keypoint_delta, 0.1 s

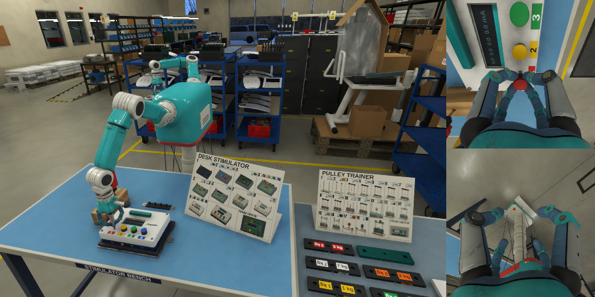R -511 478 1901, 1 100 0, 97 -1 -23, 72, tips 0 -43 123, 43 0 123, 0 43 123, -43 0 123. L -456 697 739, -1 100 0, 53 1 -85, 15, tips 0 14 121, 14 0 121, 0 -15 121, -14 0 121. Base. Camera 800, -1 45 89, 100 2 0

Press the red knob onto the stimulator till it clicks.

R500500500505500499496500501t500500499i500500499m500501500r500500500 L503502499489500515505500490t500473479i462500464m500538466r537500466 B500500500
